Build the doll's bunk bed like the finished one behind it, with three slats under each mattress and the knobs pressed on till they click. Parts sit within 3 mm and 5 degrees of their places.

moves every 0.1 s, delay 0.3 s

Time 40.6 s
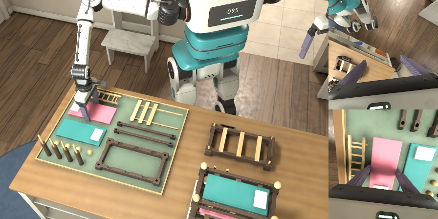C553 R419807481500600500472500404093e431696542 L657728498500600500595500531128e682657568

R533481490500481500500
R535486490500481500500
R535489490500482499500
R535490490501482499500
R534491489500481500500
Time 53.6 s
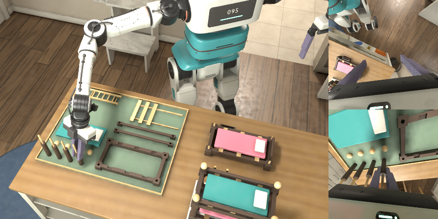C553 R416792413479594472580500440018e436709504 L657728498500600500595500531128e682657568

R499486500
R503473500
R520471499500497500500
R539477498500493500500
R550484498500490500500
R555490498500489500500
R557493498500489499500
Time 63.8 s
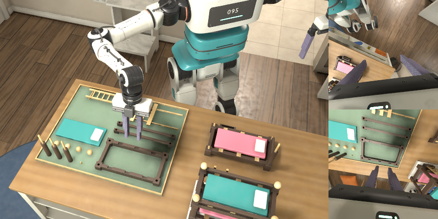C553 R472755414495597478597499475034e442709492 L657728498500600500595500531128e682657568

R446507503501511500500
R445507503501511501500
R445507503501511500500
R445508502501511500500
R445509503501510500500
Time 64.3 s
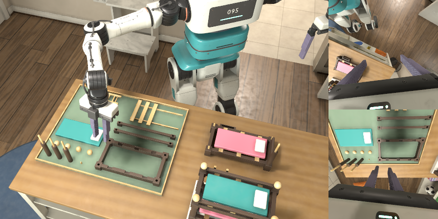C553 R442759416492598482589499455034e438707500 L657728498500600500595500531128e682657568

R448510503501510500500
R455510502500509500500
R465510500500507501500e506500488
R478508500500505501500
R489505500
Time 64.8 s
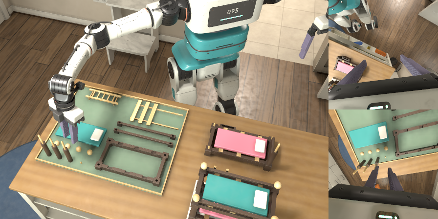C553 R413764417490599486579499439034e439708499 L657728498500600500595500531128e682657568

R496503500
hold
hold
hold
hold
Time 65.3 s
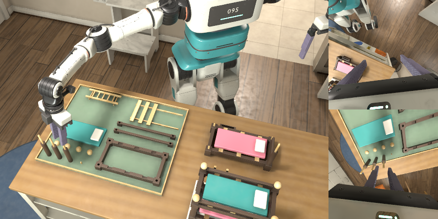C553 R404767418489599487575499434034e441708495 L657729498500600500595500531128e682657568

R500516500
R500532499
R500540499
R500540499500500501500
R500534500
R500526500500500500500
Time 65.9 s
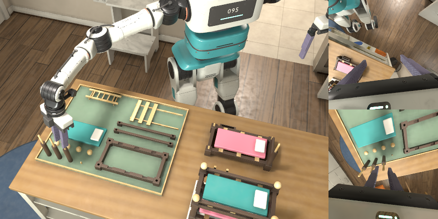C553 R404774417489598487575500434034e441710495 L657728498500600500595500531128e682657568

R500518500
R500512500
R500506500
R501502500
hold
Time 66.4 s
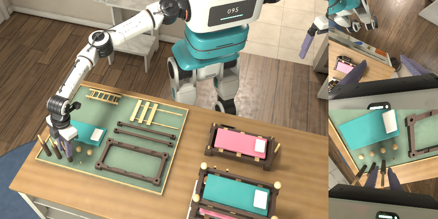C553 R404790417488598487575500434034e442714494 L657728498500600500595500531128e682657568

hold
hold
R499500500500500500474
hold
hold
hold
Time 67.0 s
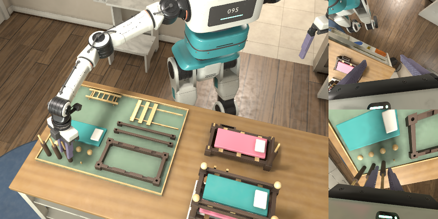C553 R404792417488598487575500434034e442715494 L657728498500600500595500531128e682657568

hold
hold
hold
hold
hold
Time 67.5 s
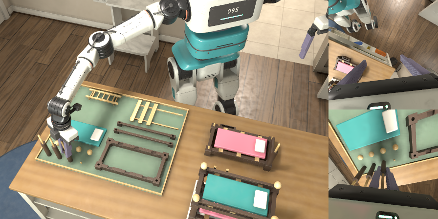C553 R404792417488598487575500434019e442715494 L657728498500600500595500531128e682657568

hold
R500486500
R503474500500499500500
R519474502500496500500
R538482503500492500500
R549488505500490500500
R553491505501489499500
R554492505501489499500
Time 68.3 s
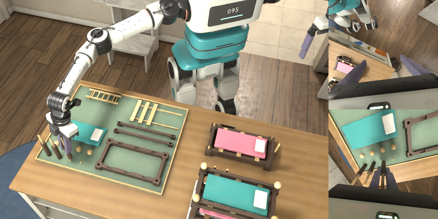C553 R407784417488598486577500436018e440711497 L657728498500600500595500531128e682657568

R554492505500489499500
R555492505500488499500
R555492505501488499500
R555492504501489499500
R554492504500489499500
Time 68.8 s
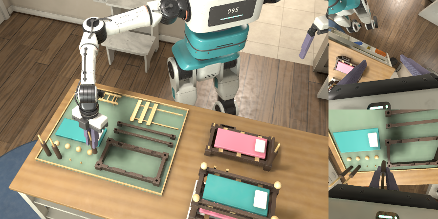C553 R435778420490598484588501453018e436706505 L657728498500600500595500531128e682657568

R554492505500488499500
R554492505501488499500
R554492504501489499500
R554493504500489499500
R554493505500489500500e513508478
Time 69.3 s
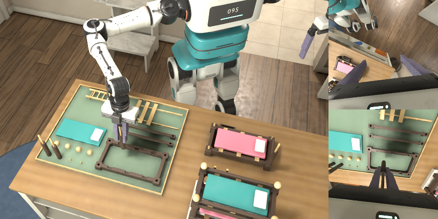C553 R464774423495598483596501473018e437708503 L657728498500600500595500531128e682657568

R554493505500489500500
R554492504500488500500
R553493505501488499500
R554493505500489499500
R554494505500489500500
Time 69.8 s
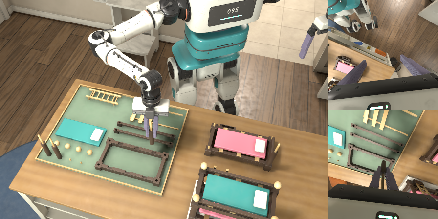C553 R494770426498598482600501494018e444713491 L657728498500600500595500531128e682657568

R554494505500489500500
R554494505500489499500
R554494505500488499500e536503475
R554495505500488500500e538500476
R554496505500489500500
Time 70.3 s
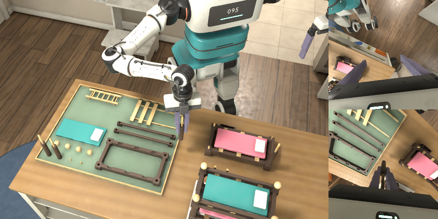C553 R520766428502598483599501513018e459719476 L657728498500600500595500531128e682657568

R554496505500489499500
R554496505500488499500
R554497506500488500500
R554497505499489500500
R554498505499489499500
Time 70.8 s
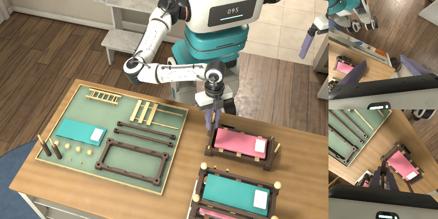C553 R553763431506599484593500536018e481720464 L657728498500600500595500531128e682657568

R554500505500488499500
R554501505500488499500e545493498
R554503505499489499500e545492501
R554505505499489499500
R553510505500489499500
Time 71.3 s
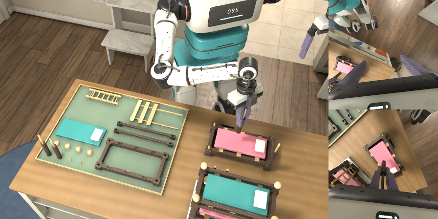C553 R582762435509599486583500556018e506719459 L657728498500600500595500531128e682657568

R550514505500490499500
R540519504499492499500
R528521502499494499500
R515518501
R506514500500498500500
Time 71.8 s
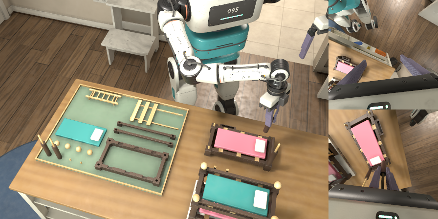C553 R611767438512599489570500572018e532716462 L657729498500600500595500531128e682657568

R501508500500499500500
R500503500
hold
hold
R500500500
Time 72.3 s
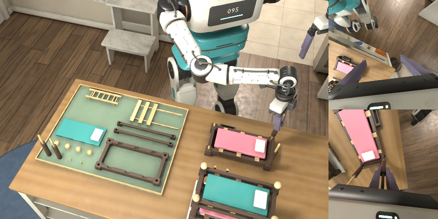C553 R619775439513599489565500576018e539719465 L657728498500600500595500531128e682657568

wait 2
R500501500
R500504500
R500506499
R501505499
R501504500
R500504500
R499505500
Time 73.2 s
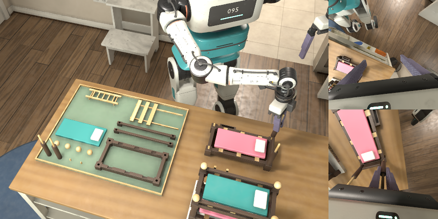C553 R619777438513599489565500576018e539720466 L657728498500600500595500531128e682657568

R499505500
R500505500
R500504500
R500505500
R500505500
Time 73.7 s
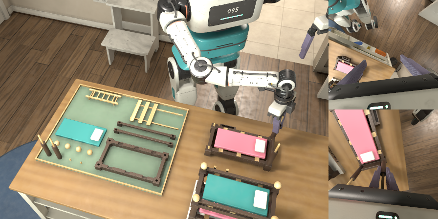C553 R619779438513599489565500576018e539721466 L657728498500600500595500531128e682657568

R500505500
R500504500
R500504500
R500503500
hold
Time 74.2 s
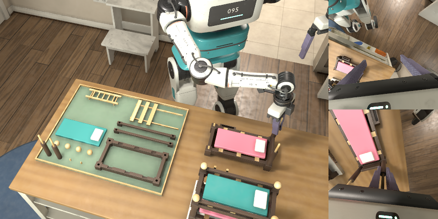C553 R619782438513599489565500576018e539722466 L657728498500600500595500531128e682657568

hold
R500501500500500500511
hold
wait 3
R500500500
hold
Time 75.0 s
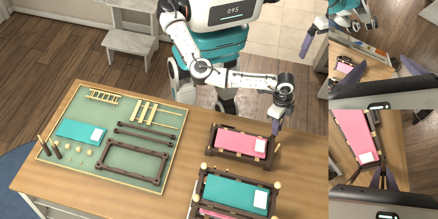C553 R619783438513599489565500576018e539723466 L657728498500600500595500531128e682657568

hold
R500486500
R500471500
R500457500e501477496
R499450500e501471496
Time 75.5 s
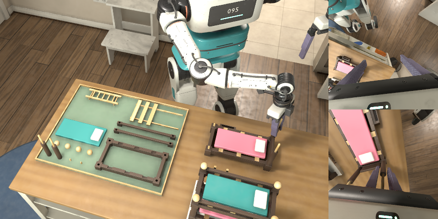C553 R619783438513599489565500576029e539723466 L657728498500600500595500531128e682657568

R491451499500502500500
R480457499500504500500
R465470497500507499500
R453482496499510499504
R447491495499511500500e451503489
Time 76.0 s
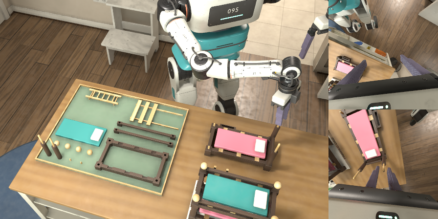C553 R618761438513598489566500575029e538712464 L657728498500600500595500531128e682657568

R446495496500511500500e449494491
R445498496500512500500e447495495 Le500500500
R445498496500512500500e448494499
R445499496500512500500e448492503 Le500497499
R444501496500512500500e449497507
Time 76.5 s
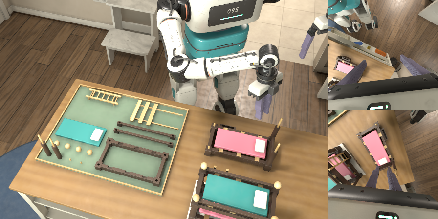C553 R594751436513598484578500563034e515709458 L657729498500600500595500531128e682657568

R445500496500511500500
R445502496500511500500
R446501495499511500500
R445501495499512500500
R445502496500512500500
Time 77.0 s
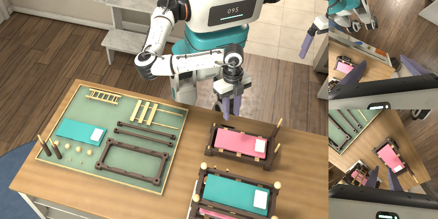C553 R564750434510598480590500544033e487708460 L657728498500600500595500531128e682657568

R446502496500511500500
R446502496499511500500
R445503496499512501500
R445503496499512501500e468494530
R446503496499511501500
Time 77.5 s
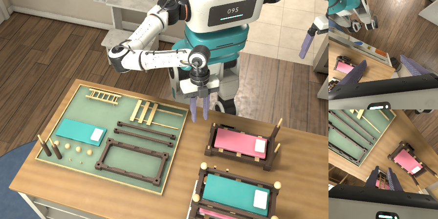C553 R534751431507597477597499524033e463709471 L657728498500600500595500531128e682657568

R446503495499511500500
R445504496499512500500
R445504496499512500500
R445504496499511501500
R445504496499511501500
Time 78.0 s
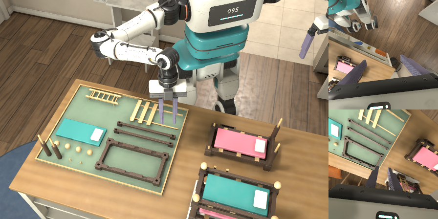C553 R504752429501597474600500502033e445707489 L657728498500600500595500531128e682657568

R445505496498511501500
R445505496498512501500
R445505496499512501500
R446505496499511501500
R446506497499511501500
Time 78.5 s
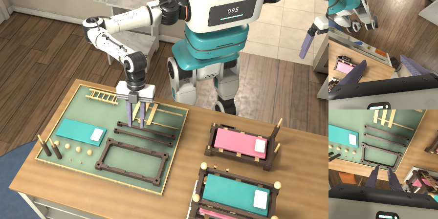C553 R474754426495596472598500481033e436704505 L657728498500600500595500531128e682657568

R445506497499512501500
R445506496498512501500
R445506496498511501500
R446506497499511501500
R446507497499512501500
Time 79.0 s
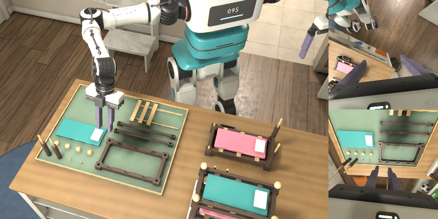C553 R444758424488595473592500460033e433702514 L657728498500600500595500531128e682657568

R446508496499512501500
R446509496499511502500
R447509496499511502500
R454509497499509501500
R465509498499507501500
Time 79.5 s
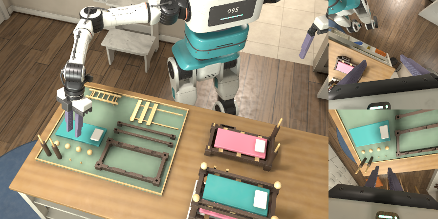C553 R414761422482595474581500441033e433702514 L657728498500600500595500531128e682657568

R479507498499505502500
R490505498
R496502499
hold
R500500500
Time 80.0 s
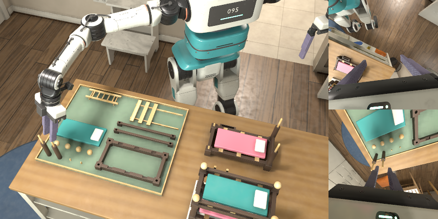C553 R393766421476594476571500430033e435704507 L657728498500600500595500531128e682657568

hold
hold
R500515500
R500531500
R500541500
R500541500
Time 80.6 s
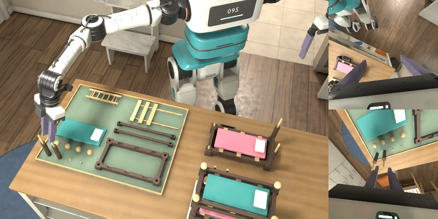C553 R392767420475594476571500429033e435705507 L657728498500600500595500531128e682657568

R500534500
R500526500
R500517500
R501512500
R500506500
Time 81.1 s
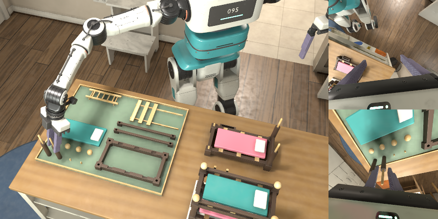C553 R392787421475594476571500429033e436707505 L657728498500600500595500531128e682657568

R500502500
hold
R500500500500500500475
hold
hold
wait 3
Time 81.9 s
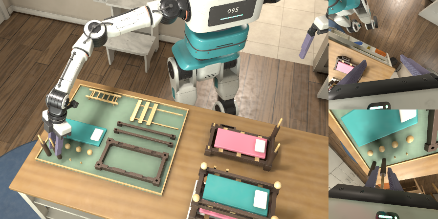C553 R392791421475594476571500429033e436709504 L657728498500600500595500531128e682657568

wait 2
R500487500
R503474500
R517470500500497500500
R534476501500493500500
R545483501500490500500
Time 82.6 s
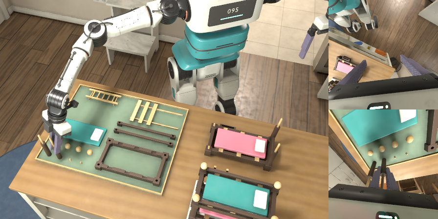C553 R392791421475594476571501429018e436708504 L657728498500600500595500531128e682657568

R551490501500489499500e494493516
R554493501500489499500e496497513
R554494501500488499500
R553495502501488499500
R554496501501489499500
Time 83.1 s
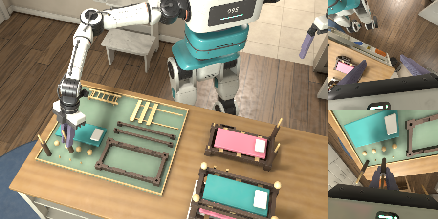C553 R410778421478594473579501439018e433702513 L657729498500600500595500532128e682657568

R554496501500489499500
R554497501500488499500
R553496501500488500500
R554497502501489500500
R554497502500489499500
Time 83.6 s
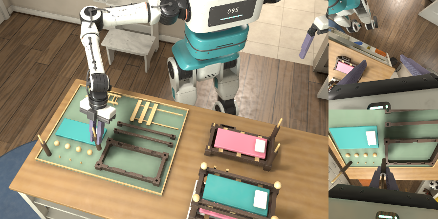C553 R439775422485594469590500457018e432701515 L657728498500600500595500531128e682657568

R554497501500489499500
R553497501500488500500
R554498501500488500500
R554498502500489499500
R554498502500489499500e512510474
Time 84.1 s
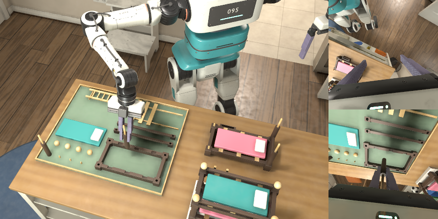C553 R468773423492594466597500478018e434704509 L657728498500600500595500531128e682657568

R553498502500489500500e516509471
R554498501500488500500
R554499502501488500500
R554500502500489499500
R554500502500489499500
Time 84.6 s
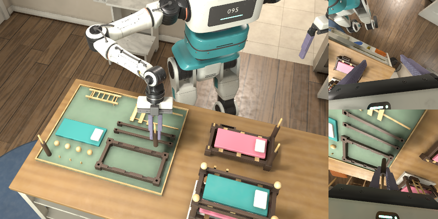C553 R498772424499594465600500499018e441710496 L657728498500600500595500531128e682657568

R554500502500488499500
R553501502500488500500
R552502502500489500500e534505473
R545503502500491500500
R536504501500493499500
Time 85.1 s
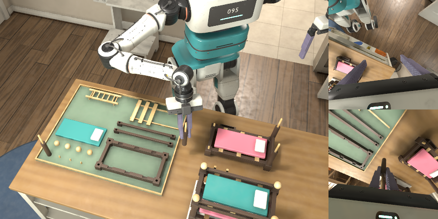C553 R527772425507594467598500521018e454716479 L657728498500600500595500531128e682657568

R524505501500495499500
R514505501499497500500
R507503501499498500500
R503502500
hold
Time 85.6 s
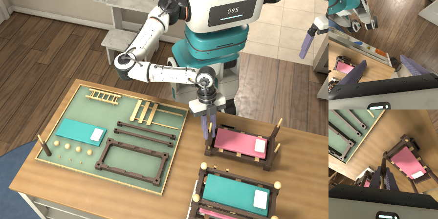C553 R549774426512594469594500535018e469719469 L657728498500600500595500531128e682657568

hold
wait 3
R499501500
R500503500
R500505500
R500505500
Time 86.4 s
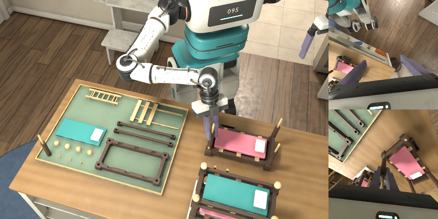C553 R551775426513594468593500537018e470720468 L657728498500600500595500531128e682657568

R500505500
R500505500
R500505500
R500504500
R500504500
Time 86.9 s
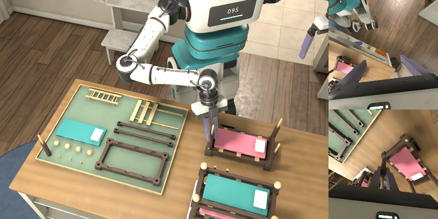C553 R551777426513594468593500537018e470721469 L657728498500600500595500531128e682657568

R500505500
R500505500
R500505500
R500505500
R500504500
